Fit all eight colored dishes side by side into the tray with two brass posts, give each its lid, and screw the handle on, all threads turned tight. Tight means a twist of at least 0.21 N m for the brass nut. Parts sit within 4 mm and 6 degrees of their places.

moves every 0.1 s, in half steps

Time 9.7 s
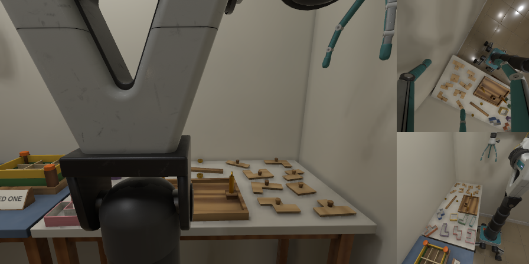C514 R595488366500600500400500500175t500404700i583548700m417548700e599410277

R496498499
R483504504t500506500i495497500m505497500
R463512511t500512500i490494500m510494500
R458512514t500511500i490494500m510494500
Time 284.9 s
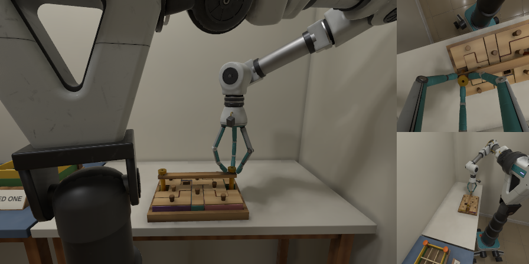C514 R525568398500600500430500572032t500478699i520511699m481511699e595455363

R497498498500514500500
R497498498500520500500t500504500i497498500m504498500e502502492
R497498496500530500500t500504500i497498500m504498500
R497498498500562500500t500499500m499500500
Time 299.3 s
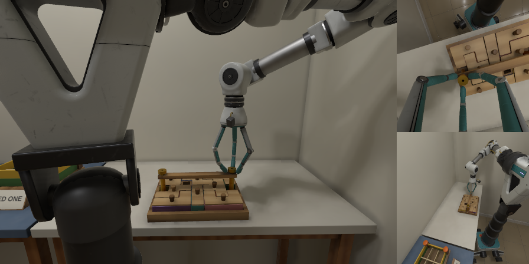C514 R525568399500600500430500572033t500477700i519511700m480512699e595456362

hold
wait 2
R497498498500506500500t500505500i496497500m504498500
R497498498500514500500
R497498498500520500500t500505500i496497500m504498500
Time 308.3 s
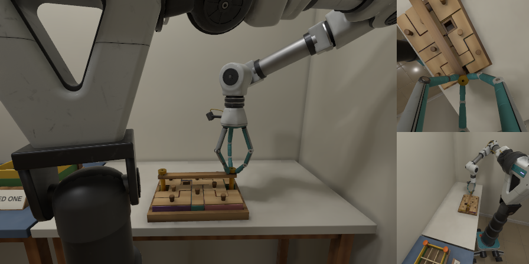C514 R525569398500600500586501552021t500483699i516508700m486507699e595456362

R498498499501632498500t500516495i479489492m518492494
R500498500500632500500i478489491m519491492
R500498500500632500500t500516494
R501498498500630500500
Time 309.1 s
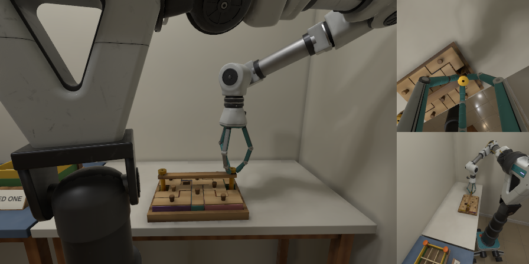C514 R525569399500600499537500407021t500484698i515509699m485507699e595457362

R502498497501630498500i479487491m520492492
R502496497500626500500
R500496496498608499500
R500496496498588499500
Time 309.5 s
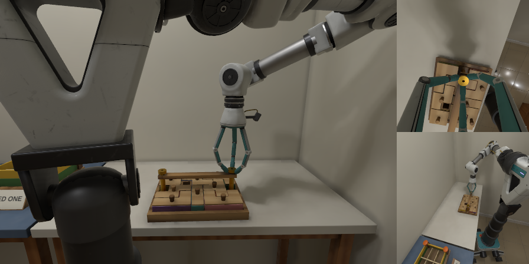C514 R525569399499600500465499406021t500484698i516508699m486508699e596457361

R501496494499572497500
R501496494501566498500
R501496494501564498500
R501496494500562500500
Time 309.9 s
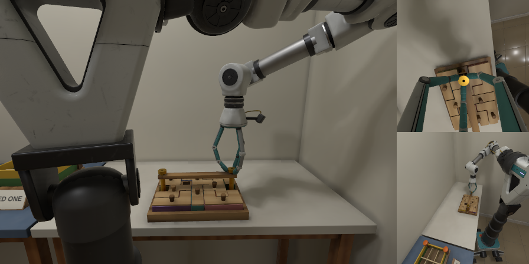C514 R525569399500600500430500429021t500484698i517507699m487510699e596457361

R501496494498550499500t500514496i476489491m518489493
R499498497500500500500
R497498496i476491491m517487493
hold
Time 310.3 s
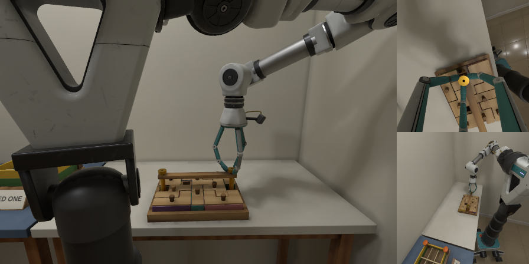C514 R525569399500600500426500433021t500485698i516509700m487509699e596457361

hold
hold
R497498496500502500500
R497498496500512500500t500522492i466483484m527483487
R497498496500524500500t500527489i461480480m533480483
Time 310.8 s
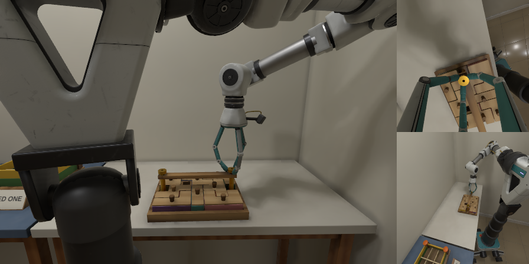C514 R525569399500600500426500433020t500484698i516509700m486508699e596457362

R497496496500532500500i460480480
R497496496500536500500t500527489i459481480m532479483
R498496495500536500500i459482480
R498498495500536500500
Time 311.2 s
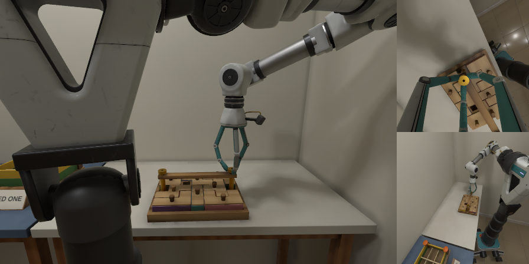C514 R525569399499600500413500450020t500485698i517507699m488509698e596458362

R498498495500536500500i458483479m531478483
R497496496500534500500
R497496496500528500500i457484479m530477483
R497496496500522500500
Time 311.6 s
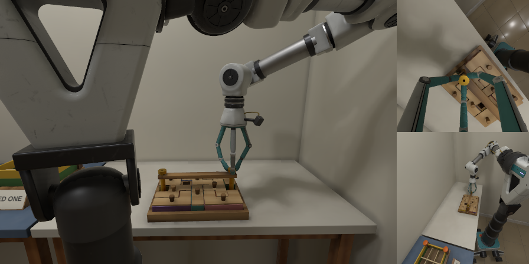C514 R525569399499600500405500468020t500485698i518507699m489509698e596457362

R497496494500516500500i456486479m529476483
R497496494500514500500
R497496494500512500500
R496496495500512500500
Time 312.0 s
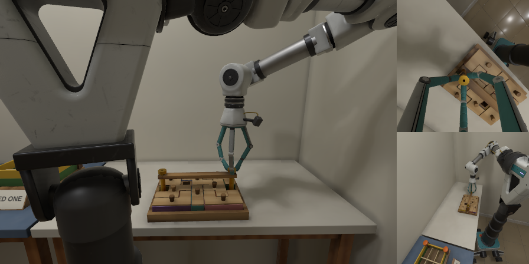C514 R525569399499600500403499477020t500485698i518507699m489509698e596457361

R497498496500498500500t501527489i455487479m529476483
hold
hold
hold
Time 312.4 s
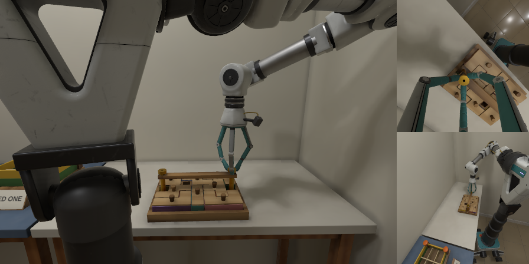C514 R525569399499600500403499475019t500485698i518507699m488509698e596457362

hold
Rt501517494i471489488m519484490
Rt500504499i492498498m505496498
Rt500499500i500501500m500501500
Rt500499500i501501500m499501500
Rt500499500i501501500m498500500
Rt500499500i501501500m498500500
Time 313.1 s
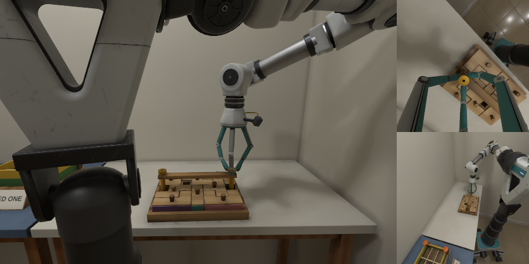C514 R525569399499600500403499476026t500482699i520508700m485510699e596457362

Rt500493500i504504500m493503500
Rt500485500i507507499m489506500
Rt500489501i506506500m490505501
hold
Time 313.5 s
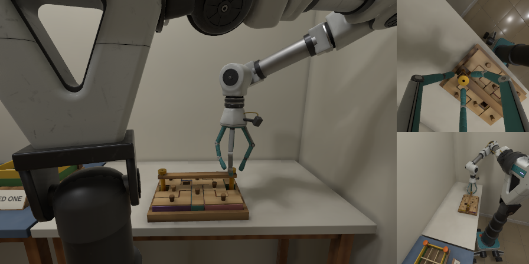C514 R525569399499600500403499476047t500469699i526515699m475515699e596457361

R498492499i501501500
R498476499m499500500
R497456498
R497436496
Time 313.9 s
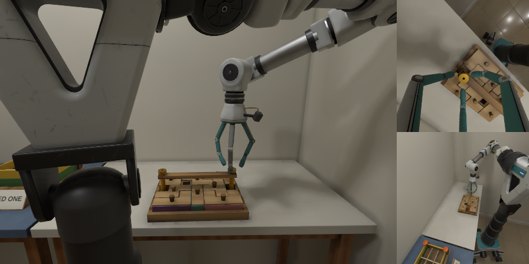C514 R525565399499600500403499476050t500468700i527515699m473516700e596456360

R497422496
R497416496
R497416498
R497420498
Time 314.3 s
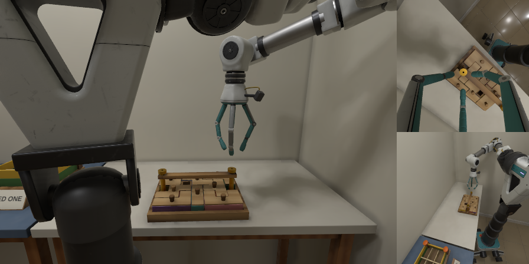C514 R525549399499600500403500476050t500468700i527515699m473516700e596451354

R497428496
R497442496
R499458497
R497476498
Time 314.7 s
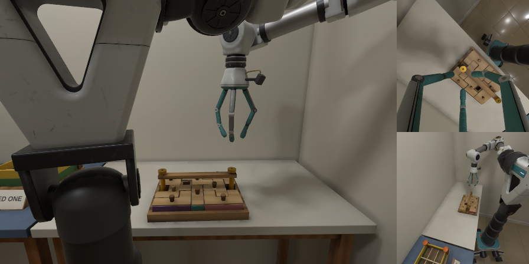C514 R525540399499600500403499476050t500468700i527515699m473516700e597448351

hold
hold
hold
hold
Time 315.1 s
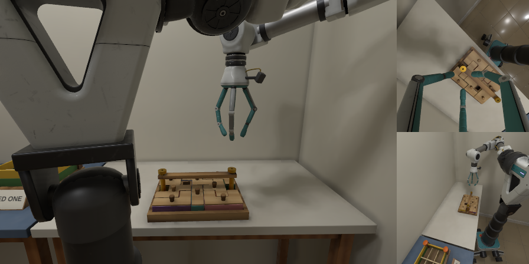C514 R525539399499600500403499476050t500468700i527515699m473516700e597448350

R498498499
hold
hold
hold
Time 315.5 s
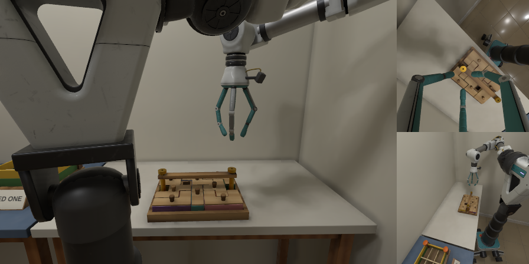C514 R525539399499600500403499476050t500468700i527515699m473516700e597448350

done
